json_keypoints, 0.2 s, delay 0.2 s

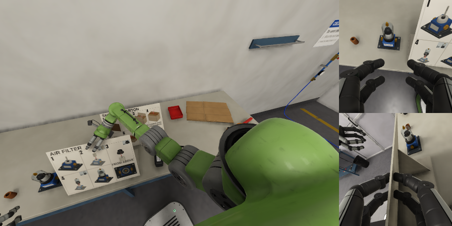R 587 174 233, -21 79 -58, 83 -17 -54, 0, tips 18 -11 144, 18 2 144, -18 1 143, -18 -12 143. L 440 489 232, 61 -10 -79, -17 -98 0, 41, tips 18 28 147, 18 -28 147, -18 -28 147, -18 28 147. Base. Head -31 46. Camera 103 -40 827, 59 -36 -72, -52 -85 0
{"right": {"points": [612.0, 79.3, 302.8, 578.4, 175.7, 238.8, 594.9, 172.2, 228.1], "thumb": [18.4, -11.2, 144.3], "index": [18.4, 1.7, 143.9], "middle": [-18.4, 1.2, 143.5], "ring": [-18.4, -11.9, 143.5]}, "left": {"points": [367.3, 501.6, 326.3, 435.0, 459.2, 231.8, 445.5, 519.0, 232.0], "thumb": [18.4, 28.4, 146.8], "index": [18.4, -28.2, 146.7], "middle": [-18.4, -28.2, 146.7], "ring": [-18.4, 28.2, 146.7]}, "base": [0.0, 0.0, 0.000], "head": [-0.549, 0.801]}

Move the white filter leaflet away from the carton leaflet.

{"right": {"points": [611.8, 79.4, 303.3, 576.4, 176.3, 240.7, 596.9, 172.0, 227.4], "thumb": [18.4, -16.9, 144.3], "index": [18.4, 7.4, 144.0], "middle": [-18.4, 7.8, 143.7], "ring": [-18.4, -17.5, 143.8]}, "left": {"points": [367.4, 501.8, 326.3, 435.1, 459.6, 231.8, 445.5, 518.9, 231.9], "thumb": [18.4, 28.5, 146.0], "index": [18.4, -28.5, 147.1], "middle": [-18.4, -28.5, 147.1], "ring": [-18.4, 28.5, 147.1]}, "base": [-0.1, -0.2, 0.000]}
